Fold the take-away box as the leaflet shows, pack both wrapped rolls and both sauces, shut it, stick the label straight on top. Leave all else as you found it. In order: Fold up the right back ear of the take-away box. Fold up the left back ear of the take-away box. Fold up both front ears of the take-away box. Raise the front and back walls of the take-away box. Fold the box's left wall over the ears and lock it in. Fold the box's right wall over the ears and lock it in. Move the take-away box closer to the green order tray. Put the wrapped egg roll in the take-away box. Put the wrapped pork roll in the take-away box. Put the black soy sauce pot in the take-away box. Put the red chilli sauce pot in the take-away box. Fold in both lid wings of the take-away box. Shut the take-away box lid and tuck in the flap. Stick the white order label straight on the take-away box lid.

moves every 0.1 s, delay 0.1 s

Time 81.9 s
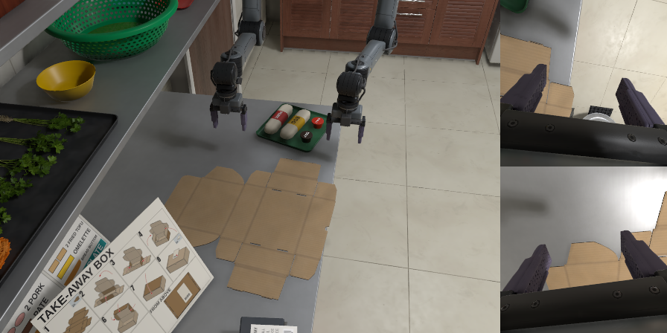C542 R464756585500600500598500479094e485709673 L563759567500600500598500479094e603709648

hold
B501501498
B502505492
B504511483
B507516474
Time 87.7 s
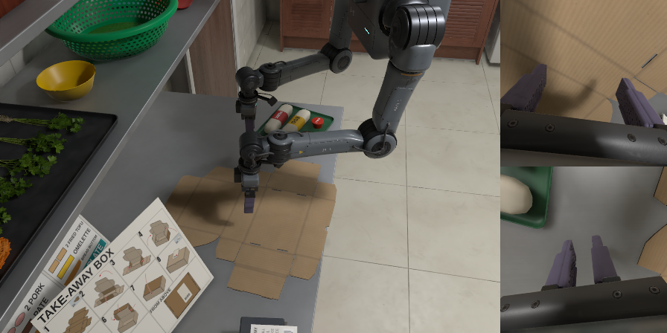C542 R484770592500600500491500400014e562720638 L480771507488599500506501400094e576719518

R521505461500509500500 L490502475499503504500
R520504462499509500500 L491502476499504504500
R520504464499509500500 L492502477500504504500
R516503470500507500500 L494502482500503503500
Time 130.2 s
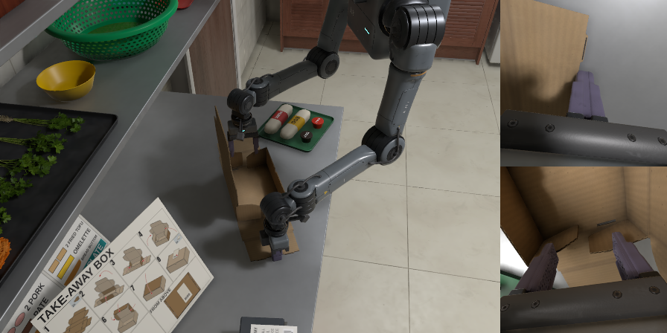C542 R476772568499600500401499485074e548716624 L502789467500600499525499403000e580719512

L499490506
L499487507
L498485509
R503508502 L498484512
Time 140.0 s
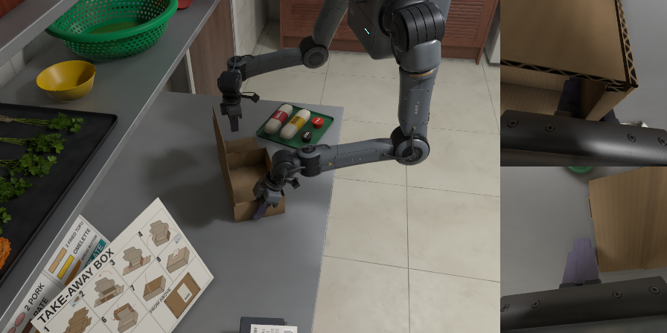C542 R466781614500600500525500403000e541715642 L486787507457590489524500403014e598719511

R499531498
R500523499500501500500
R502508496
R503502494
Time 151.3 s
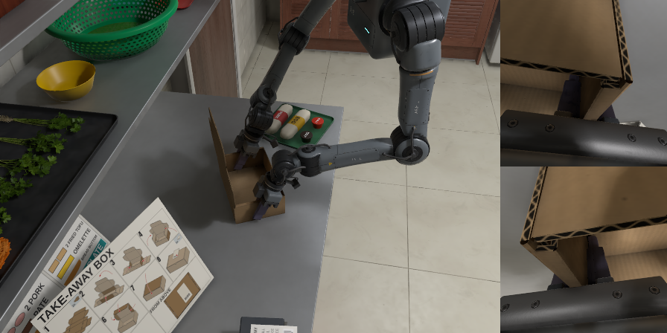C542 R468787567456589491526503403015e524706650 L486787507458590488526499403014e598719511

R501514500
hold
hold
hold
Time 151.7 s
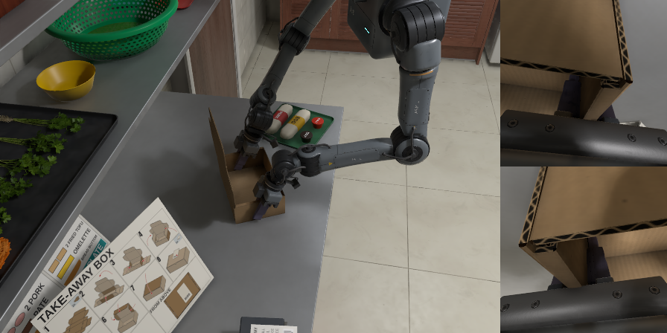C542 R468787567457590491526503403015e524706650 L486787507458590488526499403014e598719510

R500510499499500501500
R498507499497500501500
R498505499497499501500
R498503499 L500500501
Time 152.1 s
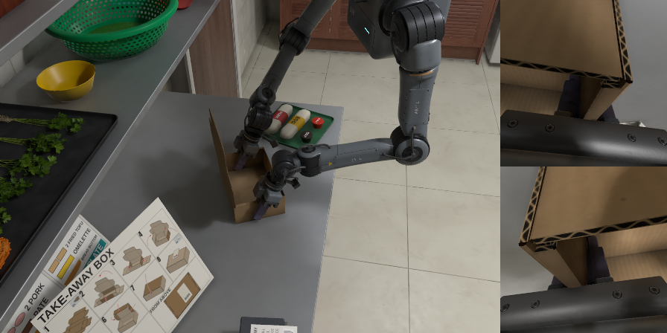C542 R468787567458590489525500403014e525707650 L486787507458590488526500403014e598719511

R498499500 L500496501
R498494500 L500491501
R499490500 L500488501
R499489500 L500489500
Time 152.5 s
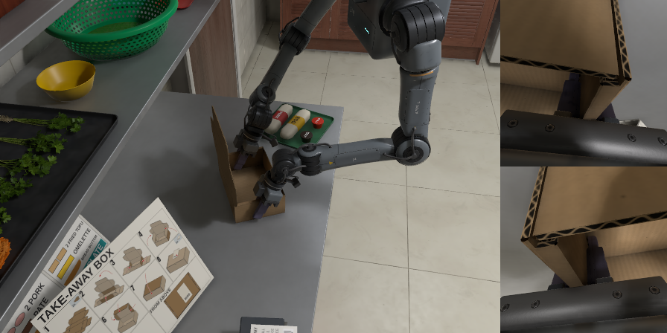C542 R468785567457589488526499404014e525706652 L486784507457590488526499403014e599719510

R500493499 L500493500
hold
hold
hold
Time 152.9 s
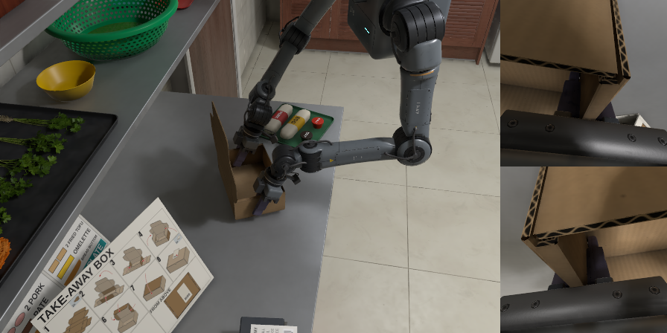C542 R468783567457589488526499404014e525706652 L486782507457590488526499403014e599719510

hold
R499500500
R499496500e497494500 L500496501e500496502
R499489500e497487500 L500489501e500489502
R499482500e499481500 L499482500e500482501
R500477500e500479501 L500477500e500479501
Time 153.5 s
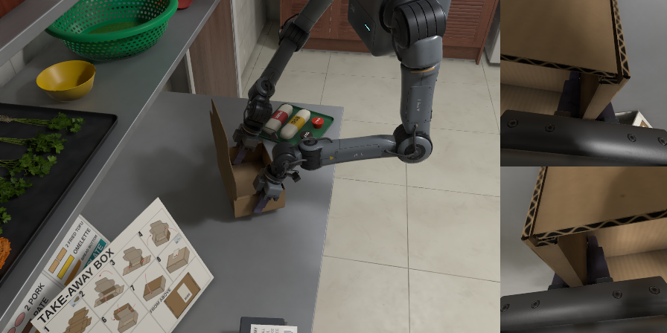C542 R468778567457589488527499404014e524702652 L486777507457590488526499403014e599714510

R500475500e500479501 L500474500e501479501
R500478500e500480501 L500478501e500480501
R500480500e500480500 L500479501e500480501
R500481500e499479500 L501480500e500480501
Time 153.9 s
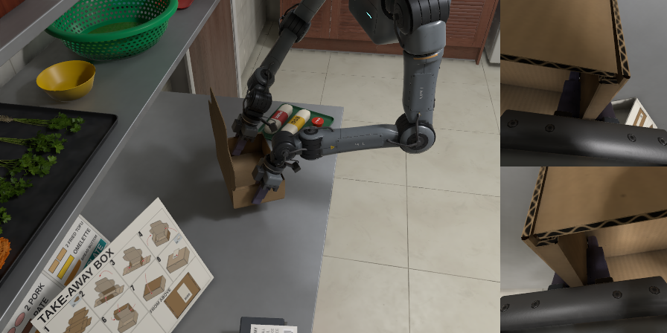C542 R468767567457589488526499404014e525692653 L486766507457590488526499403014e599705510

R500481499e499479500 L500481500e500480502
R499480500e499479500 L500481500e500480502
R499480500e499479500 L500479501e500480501
R500483500e499480500 L500482501e500480501
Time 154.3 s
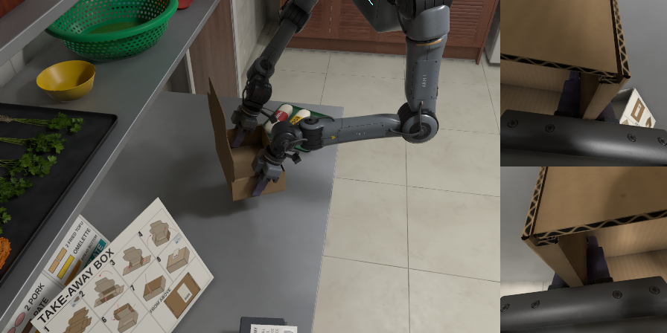C542 R468758567457589488527499404014e524683653 L486757507457590488526499403014e599696509

R500489500e499482499 L500489501e499482502
hold
L500499500
hold
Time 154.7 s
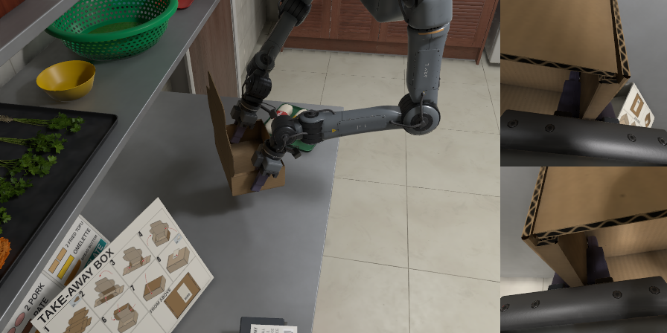C542 R468756567457589488526499404014e524679652 L486755507457590488526499403014e599692510

hold
hold
B500500502
B500500513
B499499531
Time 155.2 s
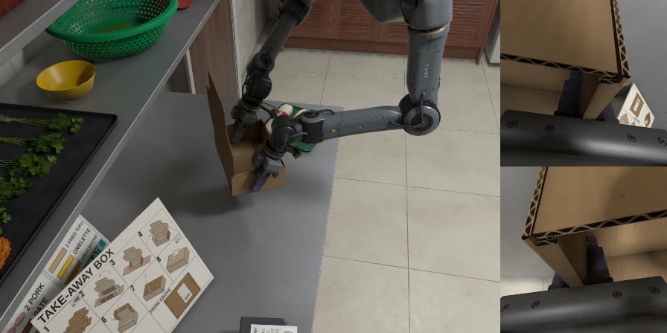C542 R468756566457589487527499404014e523679651 L487755506457590488526499403014e600692510

L501500499501501499500 B499499547
L501500500 B500499556
B500499558
B500499551
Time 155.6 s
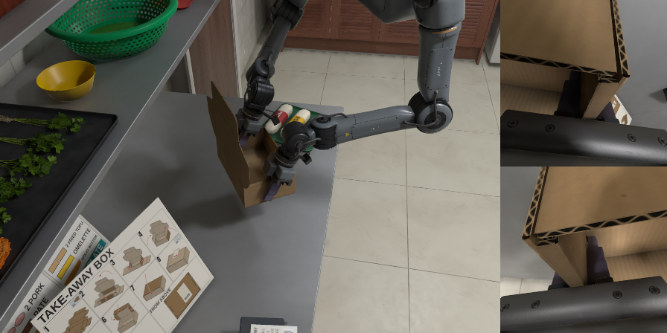C542 R472756548459589481541499409014e513679640 L499755492460590482540499408014e611692513

B500499537
B500499518
hold
hold
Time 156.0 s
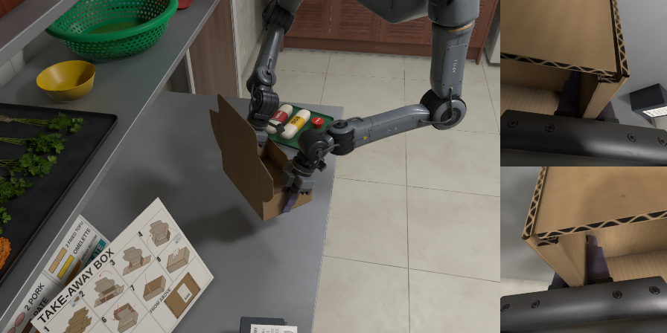C542 R475756538461589478549500413014e509679635 L508755484462590478548499412014e616692515

hold
hold
hold
R501502507500500500500 L502502507
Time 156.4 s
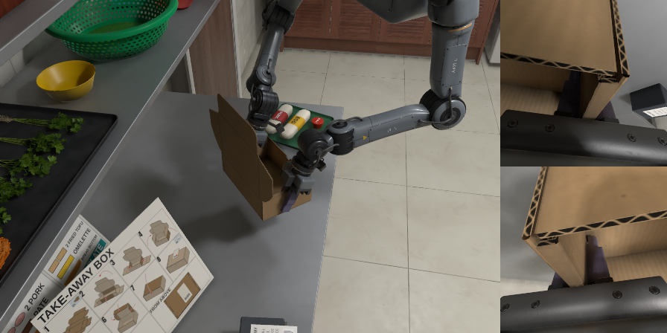C542 R475756538461589478549499413014e509679635 L507755485462590478548499412014e616692515

R503505516 L504505517
R505509529500499500500 L506509530501500500500
R506512538 L508511540500499500500
R507515543500498501500 L509513546
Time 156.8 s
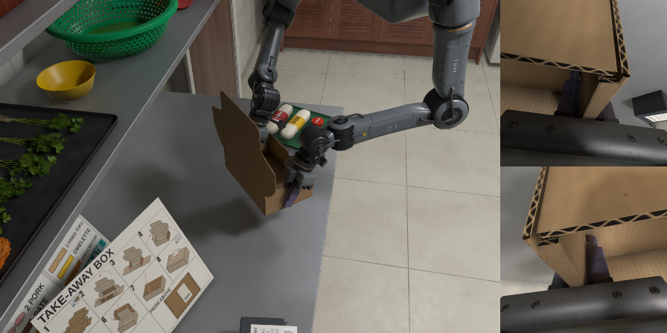C542 R478759550462590477550499413014e510678646 L510758496462590478549499413014e619691515

R507516544 L510515547
R507518544500499500500e498490534 L510518546501499500500
R507521543500499500500 L510521546
R506524540500499500500 L509524542
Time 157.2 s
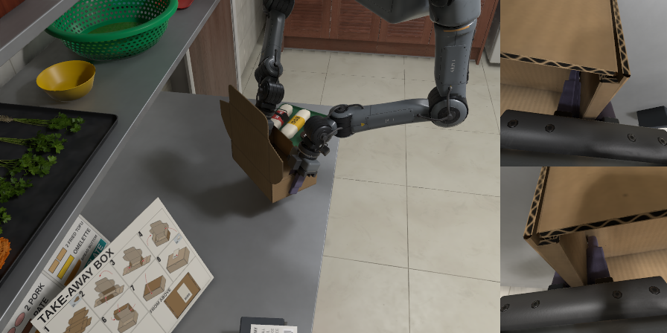C542 R482767569462589476552499415014e510674661 L515766516463590477551499414014e620691519

R506528535500499500500 L508527537501500500500
R504531526 L506530527
R502531517 L503531518500500500500
R501528507 L502527508
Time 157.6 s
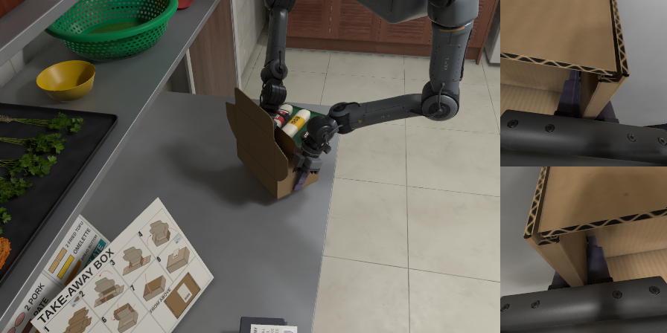C542 R484781581463589475553499415014e513675665 L518780529463590477552499414014e616692527

R500522501e502506487 L501522502
R500515499501500501500 L500514500
R499508499501500501522 L500507500500500500522
L500503501
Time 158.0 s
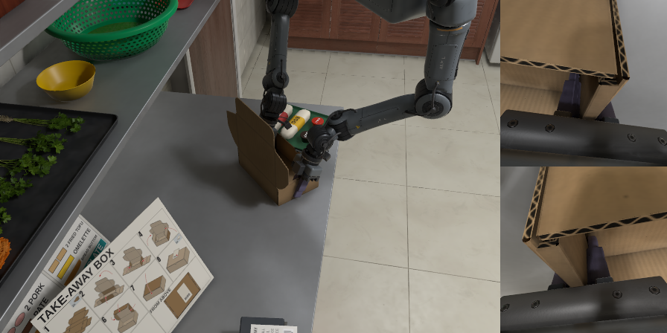C542 R484787581463590476553500415014e514676661 L519787529463590477552499415014e613692528

hold
hold
hold
hold
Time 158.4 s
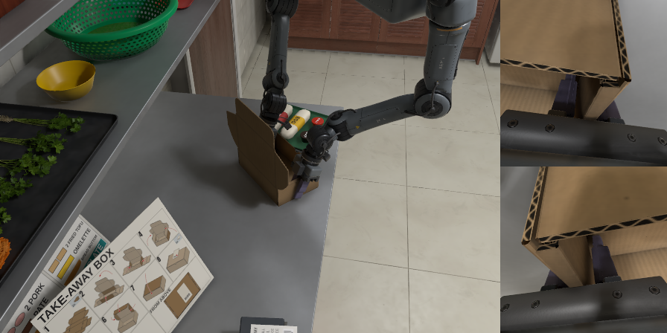C542 R484787581463590476553499415036e514677661 L519787530463590477552499415036e613692528

R500504501
R500504501499500501500
hold
hold
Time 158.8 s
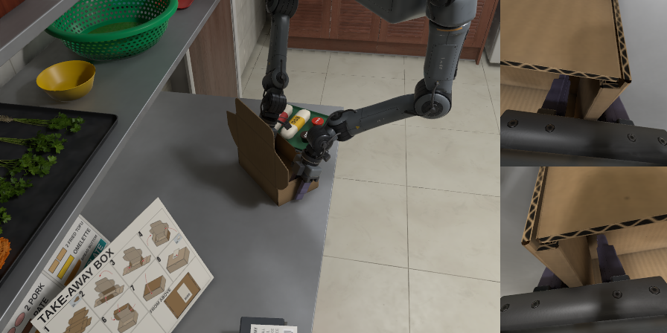C542 R484787581463590476553499415036e514677661 L519787530463590477552499414036e613692528

R502497503 L503494501
R506488505 L505486503
R511475508 L509475506499499501500
R514464510500500501500 L512466507
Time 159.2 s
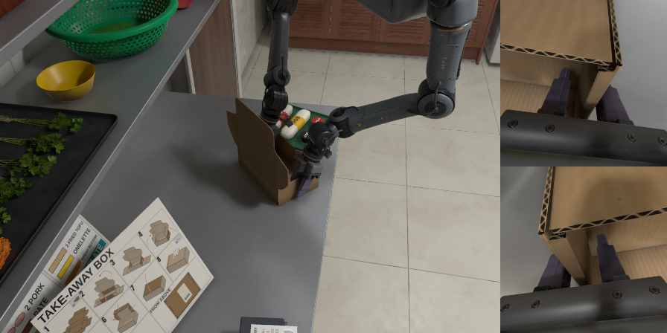C542 R487781583463590476553499415036e514674666 L521780531463590477552499415036e618692528

R517462514502499500500 L514463506500501500500e522496491
R521465518503497498532 L514465503499504499500e519497486
R524475525507494494500 L514472495499510496500
R529487534511491490500e498483520 L514480489499515493500
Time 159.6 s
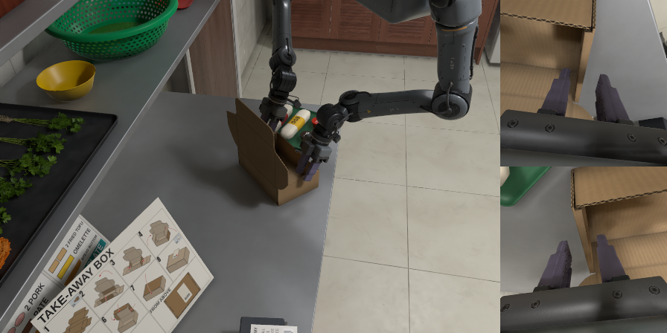C542 R496767592468592479557502418036e513667679 L527766532463591479545498411036e626690522

R533495538513488487500e498487514 L514485481498519492500
R533499542515487486500e499492509 L514488479498522490500
R534502544516486485500 L515490479498523489500
R533505543516486485500 L514490479498523490500
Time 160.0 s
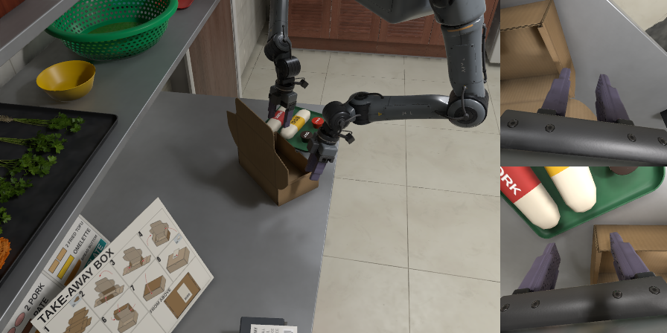C542 R512766609490599495572504431068e513662684 L533760523471595486514490401036e633687510

R530510541515488486500 L515490479499523490500
R527514537514489488500 L515490479499523489500
R521513528510492491500 L514490480498522490500
R513510517507495494500 L513490481498520491500
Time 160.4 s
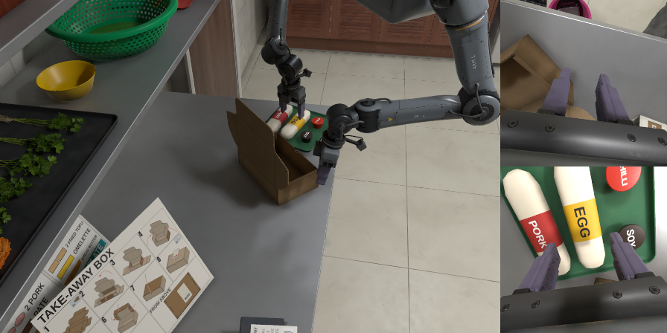C542 R524771623508599513583501444068e514665681 L539755514482598492477488403036e638686512

R506505509504497497500 L511493486499515493500
L506496491500509496500
R500500501 L503499496500504498500
hold
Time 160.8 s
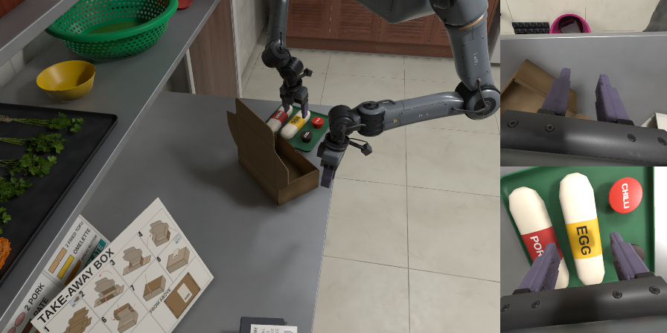C542 R525772626510598516584500446068e514666680 L542753509488599493461489408036e639686518

hold
hold
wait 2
L499499500
L499499499
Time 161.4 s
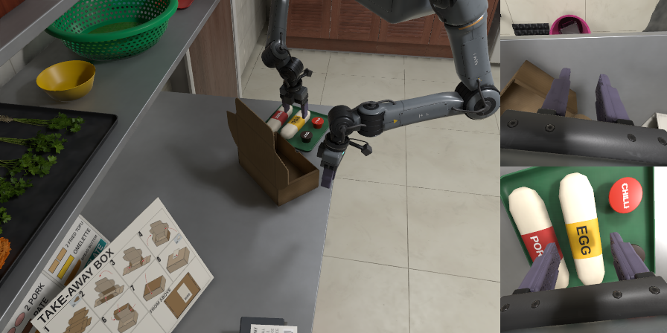C542 R525772625510598516584500446068e514666680 L542753509488599493461489408036e638686517

hold
hold
hold
R501505501500500500497
R501511502
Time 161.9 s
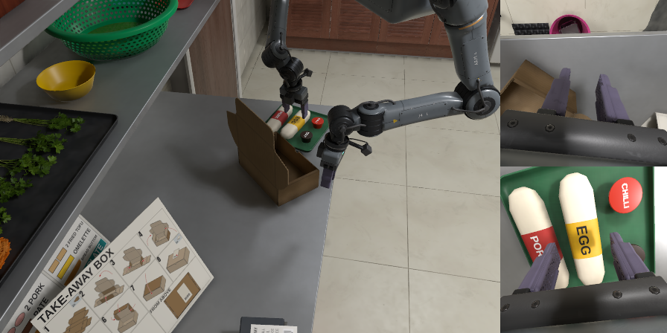C542 R525772625510598516584500446068e514666680 L542753509488599493461489408036e638686518

R501518502
R501523501
R501524501
R500522501
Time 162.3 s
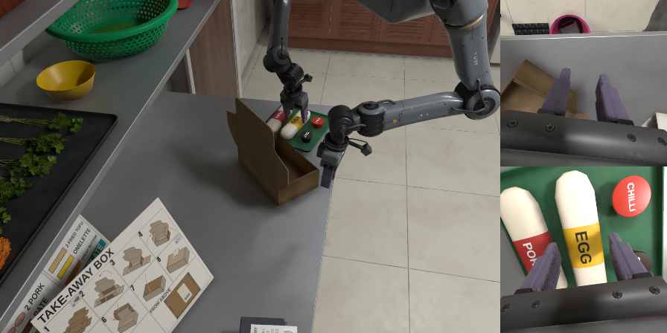C542 R526781626510598516584500446065e516669678 L542753509488599493461489408036e638686518

R499517500
R500511500e498503494
R500505500e497500497
R499501500
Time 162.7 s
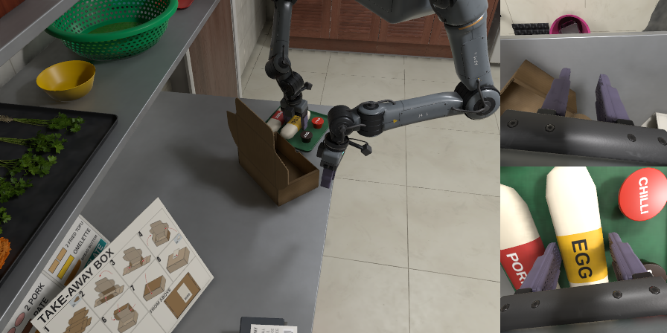C542 R526788626510598516584500446065e516671675 L542753509488599493461489408036e638686518

R500500500500500499500
R501500500500500499497
R500500500
hold
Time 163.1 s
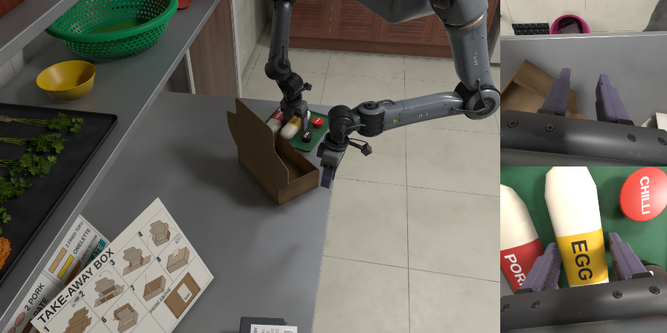C542 R526788626511598516584500446065e516671675 L542753509488599493461489408036e638686518

hold
hold
R500500500500500500497
hold
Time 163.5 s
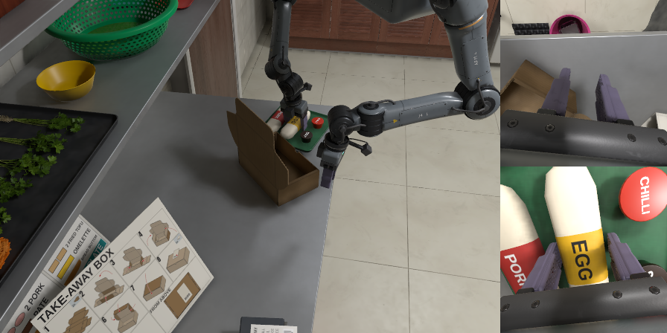C542 R526788626511598516584500446059e516671675 L542753509488599493461489408036e638686518

R500500500500500500497
hold
R500500500500500500497
hold
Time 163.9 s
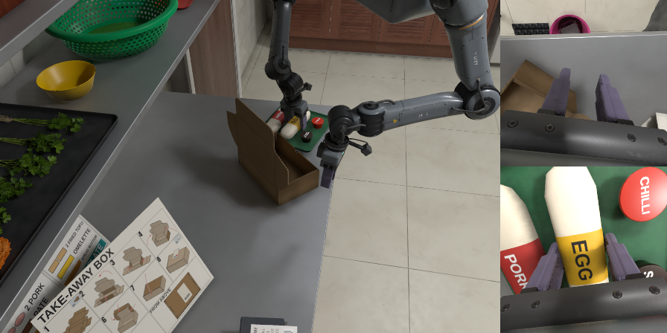C542 R526788626511598516584500446053e516671675 L542753509488599493461489408036e638686518

R500500500500500500497
hold
R500500500500500500497
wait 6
R500494500
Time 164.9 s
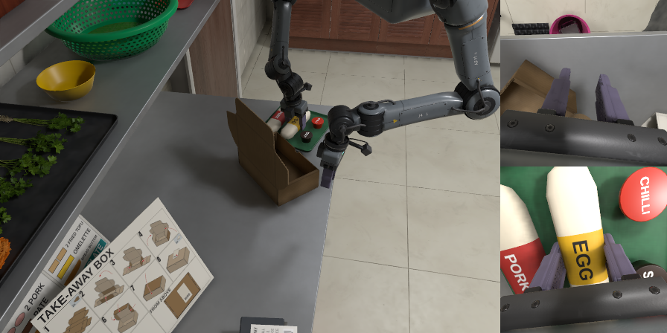C542 R526788626511598516584500446050e516671675 L542753509488599493461489408036e638686518

R500487500
R499476499500499500500
R499466496500497500500
R497462488500494500500
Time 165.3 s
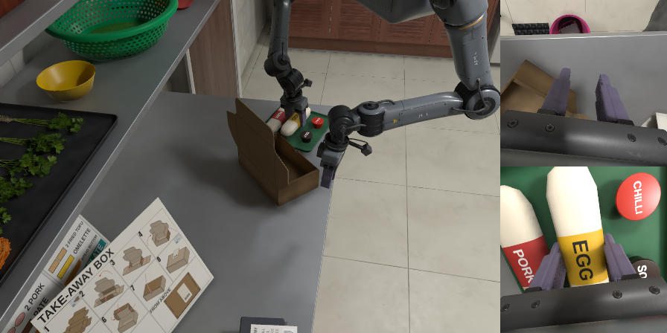C542 R526780626511598516585500447050e515668679 L542753509488599493461489408036e638686518

R496463478500489499500
R494470466500484499500e484507471
R492479458500480499500e475507454
R492488452500476498500e469503442
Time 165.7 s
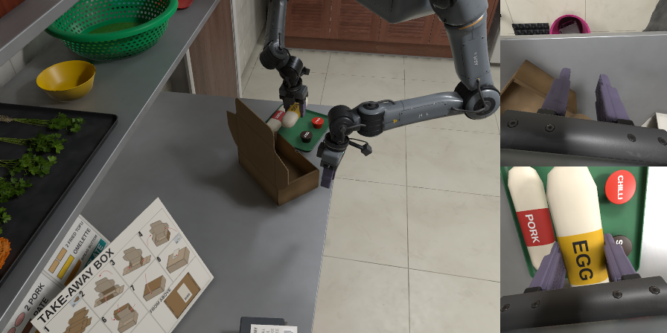C542 R523765615508598517594499465050e507669668 L542753509488599493461489408036e638686518

R491495450501475498500e469497435
R491499450501475498500e472492432
R491500450500474498500e477487432
R491500450500474498500e482482433
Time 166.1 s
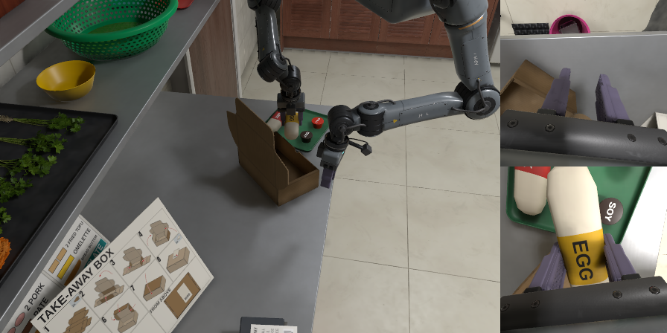C542 R519763593504598520600496503050e494666639 L542753509488599493462489408036e638686517

R491500450500474498500e488480434
R491500451500476499500e498485443
R492500455500478499500e505491454
R495500466500483499500e507494468
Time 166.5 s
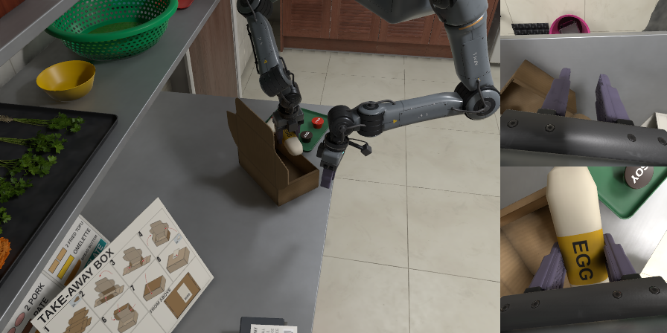C542 R514764571498598521591493540050e491659613 L542753509488599493462489408036e638686517

R496499478499489499500
R498499490
R499500498500499500500
R500500500
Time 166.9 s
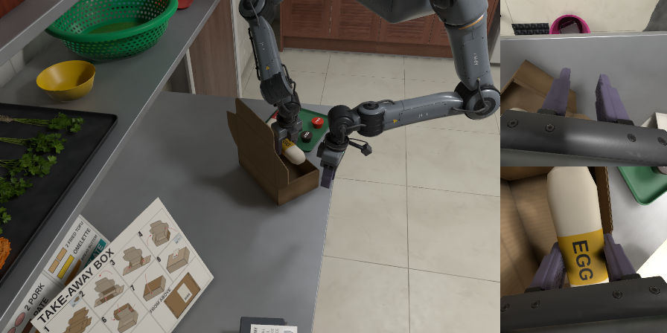C542 R512764563496598520585492553050e493658608 L542753509488599493461489408036e638686518

hold
R500500500
R500505501
R500513501
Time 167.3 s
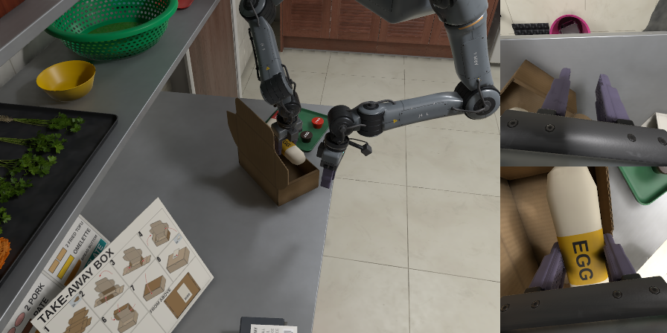C542 R512765563496598520585493553050e493659608 L542753509488599493461489408036e638686518

R502523501
R502530500500500499500
R502532500
R501530501
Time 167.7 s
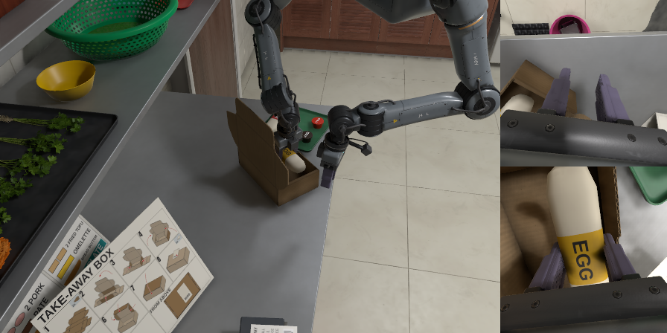C542 R513777564497598520585492553050e499664606 L542753509488599493461489408036e638686518

R501526501500500500500
R500521500
R501514500
R501509500500500500509
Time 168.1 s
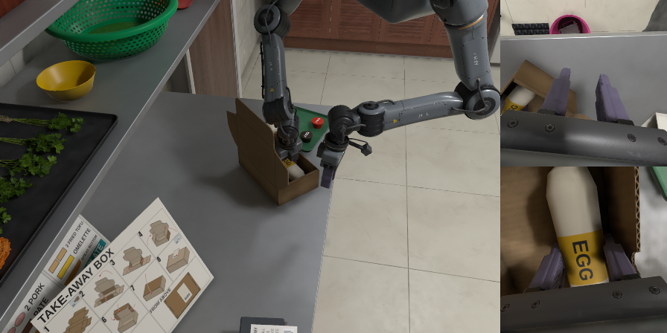C542 R513787564497598520584491553050e505668603 L542753509488599493461489408036e638686518

hold
hold
R499500500
hold
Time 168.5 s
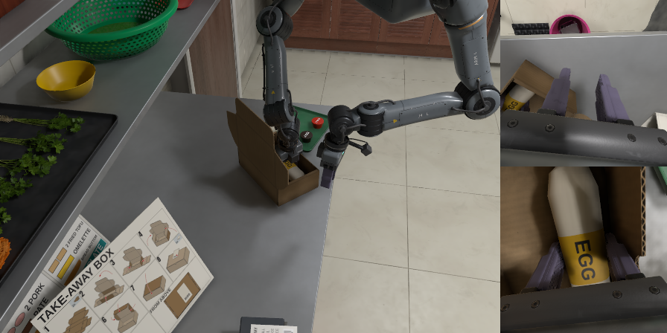C542 R513788564497598521585491553059e506669602 L542753509488599493461489408036e638686518

hold
hold
hold
R500492500
R500482500
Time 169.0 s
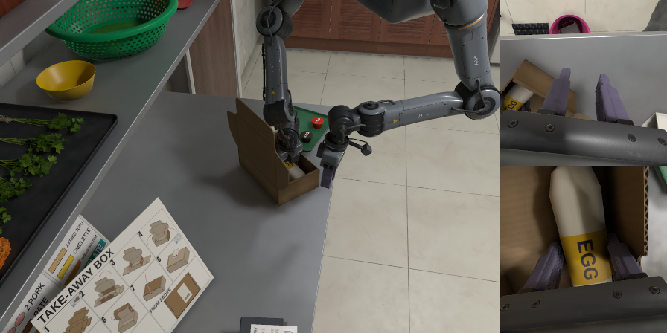C542 R513787564497598520584491553059e505668603 L542753509488599493461489408036e638686518

R498469499e479486507
R498460500499500501500e476482509
R496460506499503502500e476483516
R497467516500507502500
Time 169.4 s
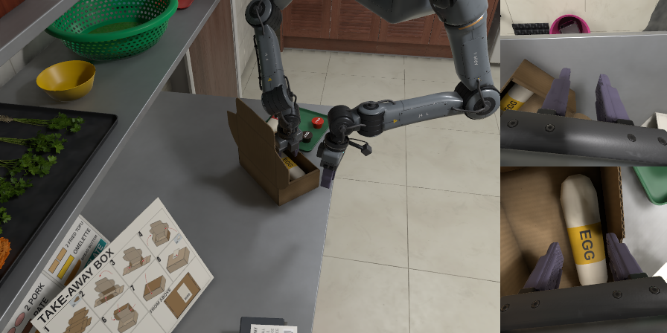C542 R512771565496598519586494551059e495661609 L542753509488599493461489408036e638686518

R497478530500512502500
R496489541500517501500
R496497550500521501500
R497499552500522501500
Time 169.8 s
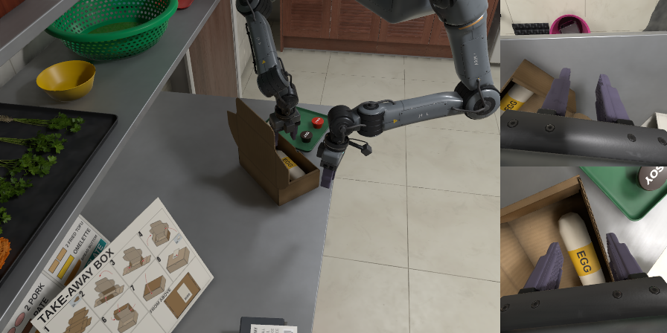C542 R511765581498598520596496529059e489660627 L542753509488599493461489408036e638686518

R498500552500522500500
R497500552500522501500e496492551
R496500552500522501500
R497500551500521501500
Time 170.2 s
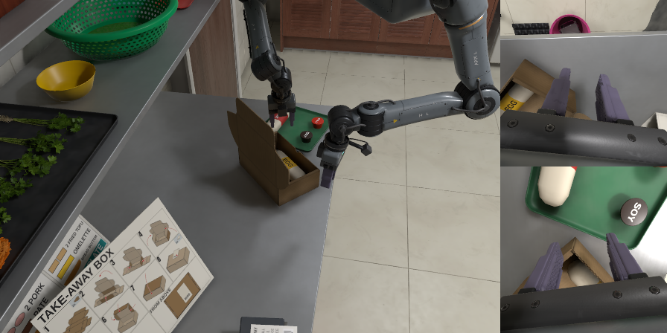C542 R511764604503598519600498496059e488657650 L542753509488599493461489408036e638686518

R497503551500521501500
R497507549500520501500
R497513545500519500500
R497517540500517500500
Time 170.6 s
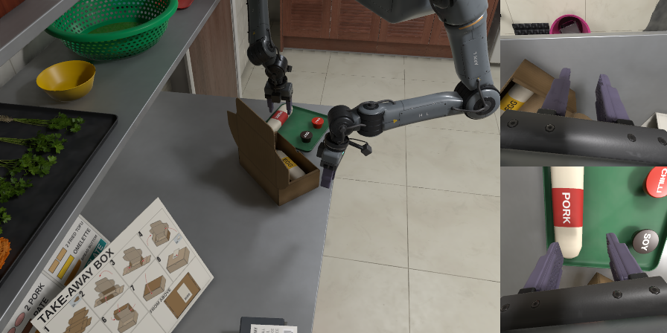C542 R510768626508598518594499465059e493652671 L542753509488599493461489408036e638686518

R498515530500512501500
R499510519500508501500
R499505509e500497504
hold
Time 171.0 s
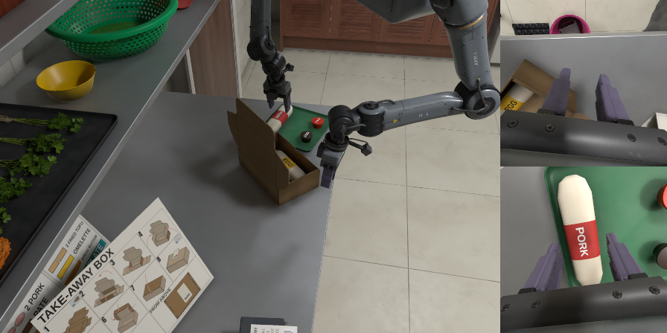C542 R510772636509598517588500453059e496651677 L542753509488599493462489408036e638686518

hold
hold
R500505500
R500511500
